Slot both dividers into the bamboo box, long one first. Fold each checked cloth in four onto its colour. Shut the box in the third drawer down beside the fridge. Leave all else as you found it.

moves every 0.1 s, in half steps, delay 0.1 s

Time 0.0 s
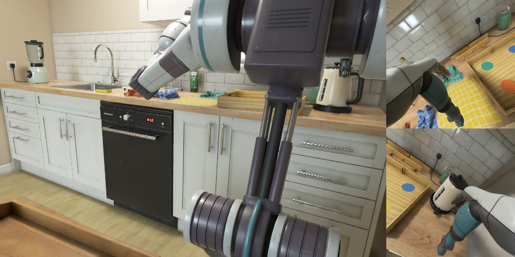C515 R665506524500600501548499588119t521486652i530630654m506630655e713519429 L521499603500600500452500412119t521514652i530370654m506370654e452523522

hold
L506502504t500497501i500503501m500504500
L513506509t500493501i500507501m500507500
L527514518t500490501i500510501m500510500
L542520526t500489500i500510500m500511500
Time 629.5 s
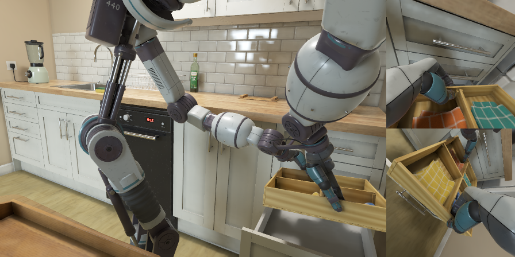C515 R601591399530580448551532580001t519548652i525569655m506570654e549459324 L630612489564569466462489408000t522452653i530432654m506431653e491553544

R499526503496502502500 L499538512499498503500e504498495
R500522500496502502500 L501530511498500501500t504475490m501505498
R500518500 L498526510498500501500
R499512498 L498518510t504474490
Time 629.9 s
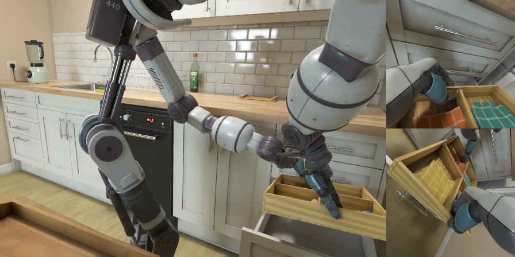C515 R601597400529579446551535579001t519548652i525569655m506570654e554463328 L630620489563569464462487408000t522452653i530432654m506431653e491553543

R498508496 L500512509
R496504497 L499506507
R496500497496500502500
hold
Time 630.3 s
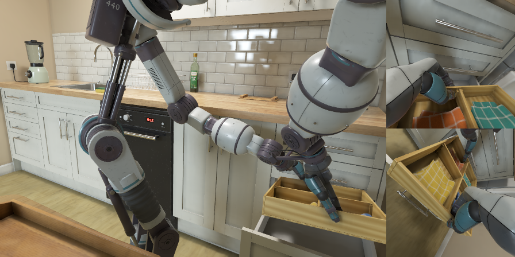C515 R601599401529579446551535579001t519548652i525569655m506570654e556464329 L630622490563569464462487408000t522452653i530432654m506431653e492554541

hold
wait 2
R499500498t504526489i504476490m500493497 L498500505
R500502500 L497502504501500502500
R499502503497502499500 L498506505
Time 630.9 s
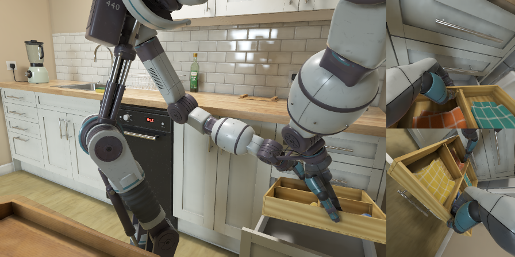C515 R601599401529579446550536579001t520548652i526569655m506570654e556464329 L630623490563569464462487408000t522452653i530431654m506431653e492554541

R500502504 L499508507498500501500
R500506504i502478491 L501512506
R500506504496502502500 L501514506498500501500
R500508504 L501516506
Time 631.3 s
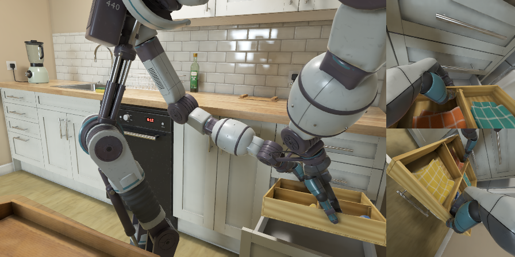C515 R602600402528578445551536578001t523548653i532568655m506569654e558466330 L630625490562569463462485409000t522452653i530431654m506431654e492554541

R501510506496500502500t499527488i495481492 L502516508498500501500
R499512507496500502500 L504518507
R499510507496500502500 L505518509498502501500
R501510506i498478491e516504514 L502518508
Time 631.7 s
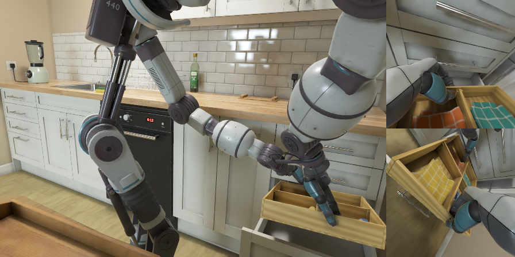C515 R602603403527578443551539577001t522548652i529569655m506570654e561468333 L631630491561569461462483409000t522452653i530431654m506431654e493553539

R501510506496502502500 L502518508498500501500
R501510506 L502520508
R501512506496502502500i503476490 L502520508498500501500e510496497
R501512506 L503520510e511496499
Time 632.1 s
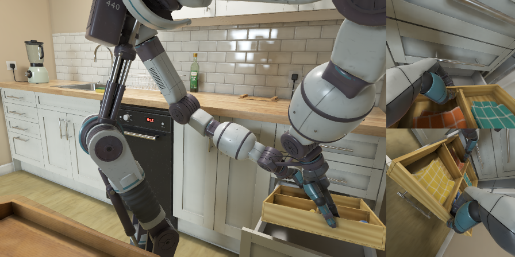C515 R602606404526577442551540576001t519548652i525569655m506570654e563469336 L632634491561569460461482410000t522452653i530431654m506431654e494553538

R501512506 L503518510498500501500
R501514506496500502500 L500520509499500503500
R501514506 L503518510
R501514506 L503520510498500501500e512494496
